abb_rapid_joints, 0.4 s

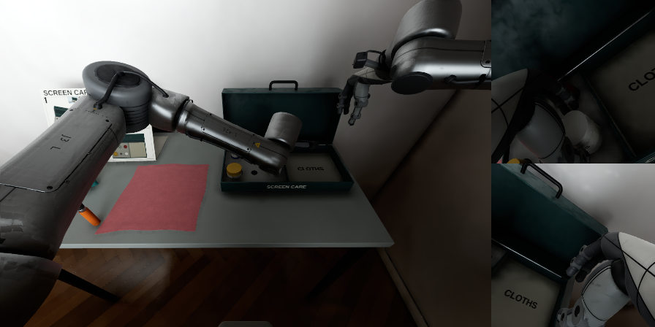R joints 102 84 -87 125 76 -70 72, 621 -297 278, 0 0 -100, 100 -9 0, 49, tips 13 18 134, 26 83 135, 7 83 135, -11 43 71. L joints 98 25 -96 106 56 -75 111, 622 -110 83, 0 0 -100, -100 0 0, 61, tips 12 -12 134, 26 -89 136, 7 -89 136, -11 -43 71. Torso joints 668. Base. Head 0 42. Camera 139 -2 523, 74 0 -67, 0 -100 0
T_ROB_R: MoveAbsJ [102.5,84.4,-87.3,124.9,75.7,-69.8,72.4], vmax, fine, tool0;
T_ROB_R: g_MoveTo 48.5;
T_ROB_R: Set_thumb [13.3,18.3,134.0];
T_ROB_R: Set_index [25.7,83.1,135.4];
T_ROB_R: Set_middle [6.7,82.9,135.1];
T_ROB_R: Set_ring [-10.8,43.4,70.9];
T_ROB_L: MoveAbsJ [98.4,25.0,-96.3,105.9,56.1,-75.2,111.3], vmax, fine, tool0;
T_ROB_L: g_MoveTo 60.7;
T_ROB_L: Set_thumb [12.3,-12.4,133.9];
T_ROB_L: Set_index [25.9,-89.2,135.8];
T_ROB_L: Set_middle [7.2,-89.3,135.6];
T_ROB_L: Set_ring [-11.0,-43.3,70.8];
Set_torso [668.0];
Set_base [0.0,0.0,0.0];
Set_head [0.0,42.0];

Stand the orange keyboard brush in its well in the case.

T_ROB_R: MoveAbsJ [102.5,84.4,-87.2,125.0,75.6,-69.9,72.5], vmax, fine, tool0;
T_ROB_R: g_MoveTo 48.6;
T_ROB_R: Set_thumb [13.1,17.6,134.0];
T_ROB_R: Set_index [25.7,82.3,135.3];
T_ROB_R: Set_middle [6.7,82.1,135.1];
T_ROB_R: Set_ring [-10.8,44.0,70.5];
T_ROB_L: MoveAbsJ [99.6,28.0,-95.0,108.6,57.4,-75.1,109.1], vmax, fine, tool0;
T_ROB_L: g_MoveTo 60.9;
T_ROB_L: Set_thumb [11.7,-11.7,133.7];
T_ROB_L: Set_index [25.9,-89.7,135.7];
T_ROB_L: Set_middle [7.2,-89.5,135.6];
Set_base [0.1,-0.1,0.0];
Set_head [0.0,41.8];
